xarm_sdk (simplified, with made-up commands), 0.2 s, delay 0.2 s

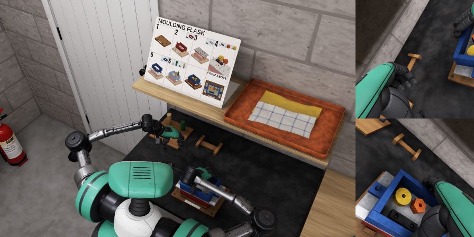R 434 -42 871, -4 0 -100, 100 0 -4, 96, tips 14 -5 123, 21 124 111, 4 123 114, -13 124 112, -28 117 93. L 525 152 928, 0 -1 -100, -79 61 0, 53, tips 15 -13 124, 21 -81 125, 4 -81 125, -13 -82 122, -27 -83 109. Base. Camera -335 -493 2186, 58 41 -70, 54 -84 -4
right.set_servo_cartesian([433.7, -41.8, 871.3, -177.8, 0.1, 90.2])
right.set_gripper_position(850)
right.move_thumb(14.2, -4.7, 123.4)
right.move_index(20.5, 123.7, 110.7)
right.move_middle(4.0, 123.5, 113.7)
right.move_ring(-13.1, 123.6, 111.7)
right.move_little(-28.0, 116.6, 92.7)
left.set_servo_cartesian([525.3, 152.0, 928.4, -179.9, -0.3, -127.4])
left.set_gripper_position(473)
left.move_thumb(14.6, -12.6, 123.9)
left.move_index(21.0, -80.9, 125.2)
left.move_middle(4.2, -81.1, 125.4)
left.move_ring(-12.7, -81.7, 121.7)
left.move_little(-27.3, -83.4, 109.0)
base.move(0.0, 0.0, 0.0)

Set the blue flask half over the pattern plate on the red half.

right.set_servo_cartesian([438.8, -47.8, 900.3, -177.8, 0.2, 90.2])
right.set_gripper_position(846)
right.move_thumb(13.0, -27.8, 109.8)
right.move_index(20.6, 127.2, 108.5)
right.move_middle(4.0, 129.5, 108.1)
right.move_ring(-13.0, 131.2, 104.3)
right.move_little(-30.3, 124.9, 83.5)
left.set_servo_cartesian([583.2, 174.9, 918.8, -179.9, 0.0, -110.3])
left.set_gripper_position(469)
left.move_thumb(14.7, -12.4, 123.9)
left.move_index(20.9, -81.1, 125.2)
left.move_middle(4.2, -80.8, 124.6)
left.move_ring(-12.6, -81.1, 121.8)
left.move_little(-27.0, -83.1, 108.8)
